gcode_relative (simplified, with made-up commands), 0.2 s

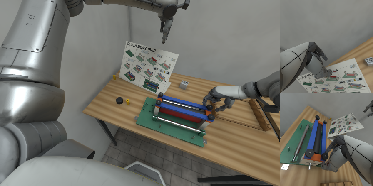R 516 -209 141, 0 -1 -100, 35 94 -1, 23, tips 14 24 134, 16 78 135, 7 47 79, -11 44 71. L 764 106 342, 0 0 -100, -100 -1 0, 24, tips 14 -23 134, 16 -79 136, 7 -47 80, -11 -43 71. Base. Camera 130 27 543, 64 24 -73, 35 -94 0

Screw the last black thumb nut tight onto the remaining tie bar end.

T1 G91 G1 X0.5 Y-0.2 Z-0.4 A0.1 B-0.2 C17.2 S22.6
T1 M100 (ring) 0.0 0.0 1.2
T2 G91 G1 X0.3 Y0.1 Z-0.2 A0.0 B0.0 C0.0 S23.7
